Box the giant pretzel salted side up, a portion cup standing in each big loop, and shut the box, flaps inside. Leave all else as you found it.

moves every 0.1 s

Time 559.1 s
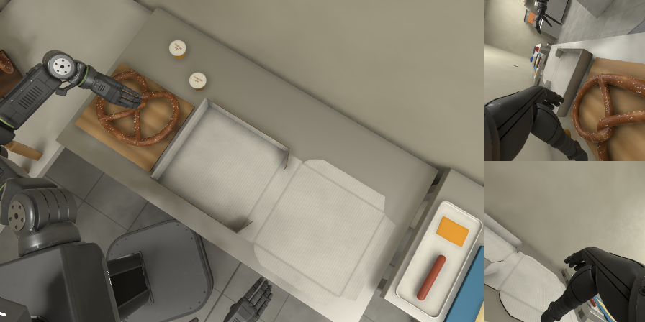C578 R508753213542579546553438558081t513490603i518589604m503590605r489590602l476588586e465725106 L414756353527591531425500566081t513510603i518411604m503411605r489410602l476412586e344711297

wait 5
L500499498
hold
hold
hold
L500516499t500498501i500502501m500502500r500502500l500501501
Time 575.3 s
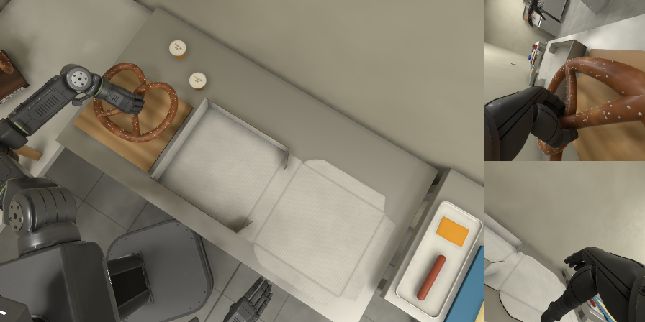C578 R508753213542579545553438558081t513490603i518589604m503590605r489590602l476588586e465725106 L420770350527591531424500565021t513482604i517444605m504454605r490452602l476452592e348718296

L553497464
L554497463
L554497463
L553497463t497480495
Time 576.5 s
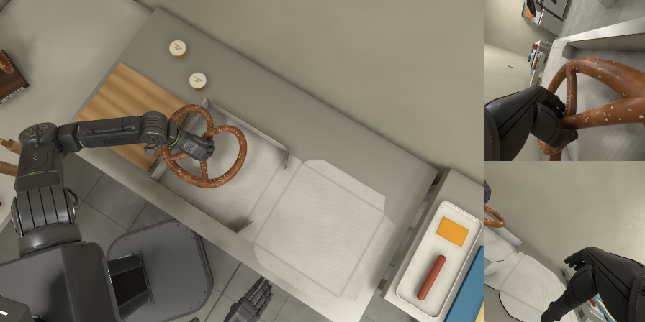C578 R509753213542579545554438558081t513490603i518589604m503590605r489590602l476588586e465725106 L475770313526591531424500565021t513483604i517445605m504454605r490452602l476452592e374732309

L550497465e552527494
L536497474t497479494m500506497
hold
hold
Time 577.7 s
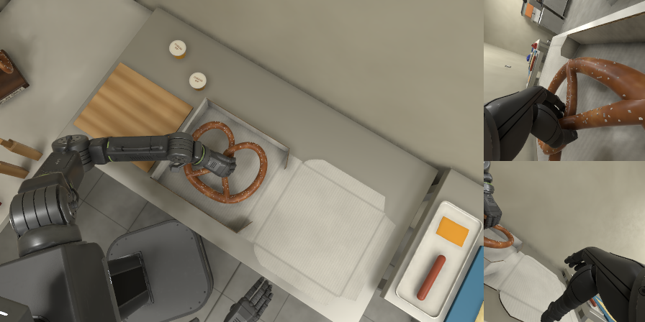C578 R509753213541579546554438558081t513490603i518589604m503590605r489590602l476588586e465725106 L488781304526591531423500564021t512482604i517445605m503454605r490452602l476452592e387741303

L498527499
L499516499
hold
hold
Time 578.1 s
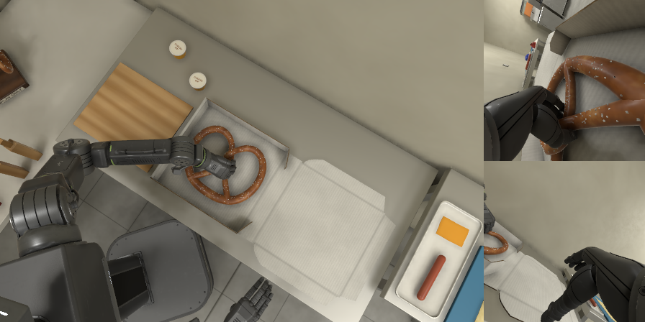C578 R509753213541579546554438558081t513490603i518589604m503590605r489590602l476588586e465725106 L488788304526591531423500564021t512482604i517445605m503454605r490452602l476452592e387742302

hold
L499498499
hold
hold
hold
L498498499
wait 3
R503506521499500500500 L499499500t497484496i501508498m501505498r500504498
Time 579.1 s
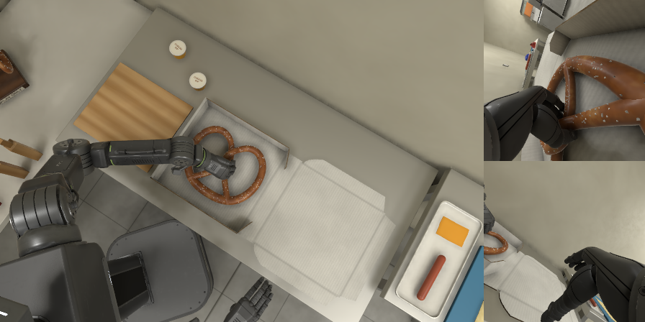C578 R509753213542579546554438558081t513490603i518589604m503590605r489590602l476588586e465725106 L488788303526591531423500564021t512482604i517445605m503454605r490452602l476452592e387742302

R506512543499499501500 Lt499495499i500503499m500502499r500501499
R509516560498499501500 Lt500501500i500499500m500499500r500499500l500499500
R509517565498498501500e522534562 Lt500501500r500499500l500498500
R509517566498498501500e521528564 L499498500t500501500i500498500m500498500r500498500l500497500
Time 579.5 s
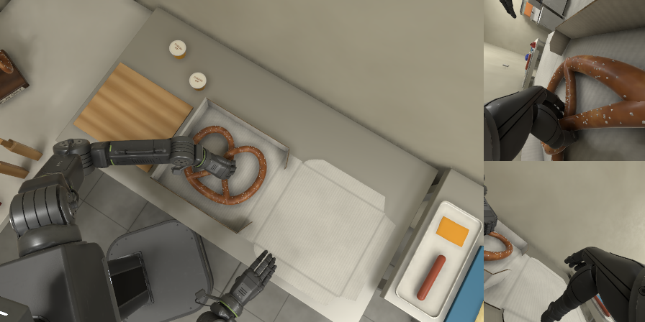C578 R512758230540580544554440559081t513490603i518589604m503590605r489590602l476588586e470737121 L488788304526591531423500564024t513485604i517443605m503453605r490450602l476451592e387742302

R508517566498498501500e518523565 Lt499501500i500497500m500497500r500497500l500497500
R509517566e515519566 Lt500504500i500494500m500493500r500493500l500493500
R508519563499498502500 Lt500508500i500490500m500482500r500485500l500486500
R506525548 Lt500511500i500486500m500483500r500481500l500481500
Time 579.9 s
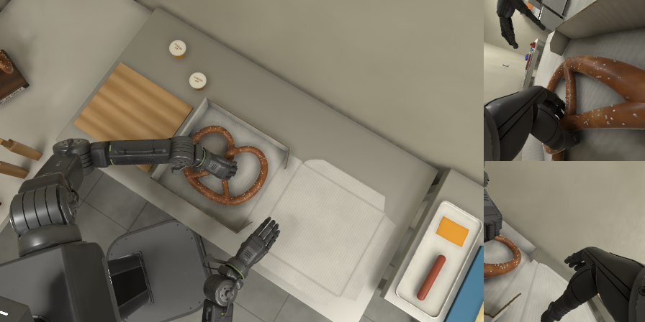C578 R515766254538582544553442562081t513490603i518589604m503590605r489590602l476588586e476744143 L488788304526591531423500564041t512491605i517435606m503440606r490439603l476439592e387742302

R503529531 Lt500514500i500484500m500482500r500484500l499482500
R498527521 Lt500515500i500483500m500480500r500483500l500482497
R494521518500500500500 L499496498t500510500i500490500r500486500l501488496
R489512519 L499484499t500503499l501493497
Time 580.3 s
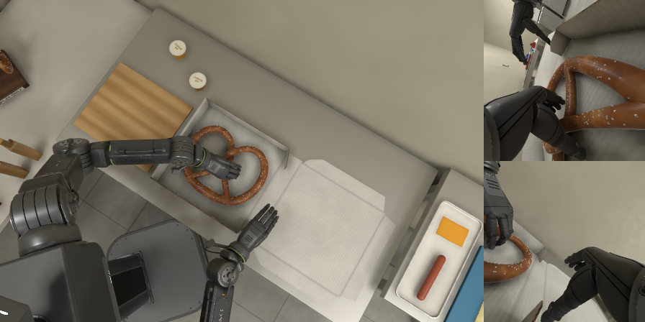C578 R515774262537582544553443562081t513490603i518589604m503590605r489590602l476588586e473747154 L488788304526591531423500564076t512506605i517416606m503419606r489420603l476420590e387742302

R485505519 L498471503500499500500t500499500r500496499e499496506
R481501517 L496462512501498500500e496491511
R477499513 L492460524502497499500e493486515
R474499508 L488466536502496499500e489482518
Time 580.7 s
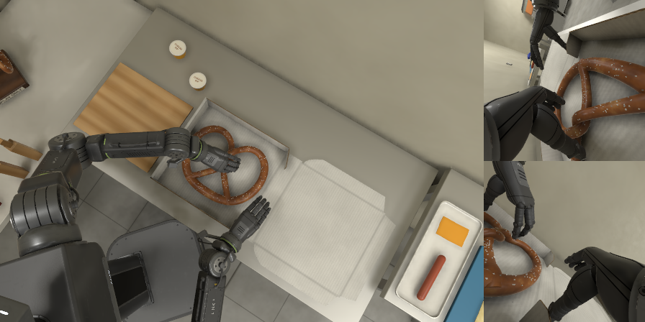C578 R510775268537582544553443562081t512489603i518589604m503590605r489590602l476588586e469749160 L487777307526591532422500563076t512505605i517417606m503417605r489416602l476417588e385740305

R472500502 L485474546502495499500
R472499497t501500500e487506496 L483484553503494499500
R474499492e488505492 L482491557503493498500
R482499492 L481496558503493498500
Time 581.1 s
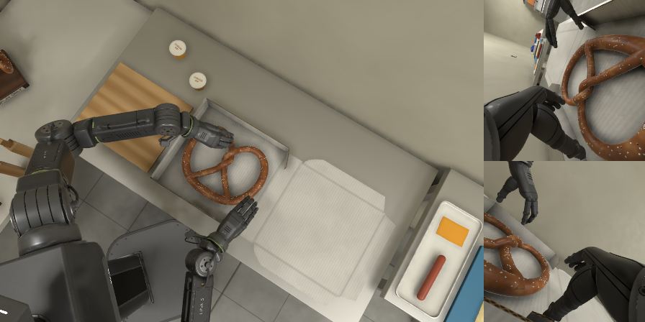C578 R501775268537582544553443562081t512490604i518589604m503590605r489590602l476588586e465751159 L482771325525590536418500558076t512505605i517417606m503417605r489416602l476417588e381733311

R491498495 L481498559503492498500
R504490501t501498500 L481499559504492498500
R512481503 L481499559504492499500e496491507
R513474491 L480499559504493499500
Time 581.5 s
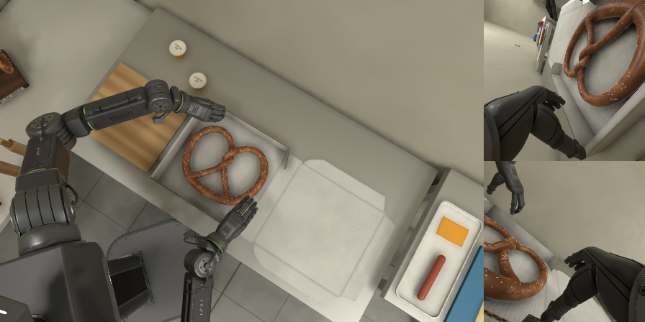C578 R500772268537582544553443562081t513489603i518589604m503590605r489590602l476588586e465751159 L476771345524588541413500550076t512505605i517417606m503417605r489416602l476417588e378728314

R508475472501500499500t500499500 L481500559504493499500
R501481451e504492453 L481501557504493498500
R496488438502500498500t499500500e496490440 L481504554504493498500
R493493431e491486433 L483512548503493499500
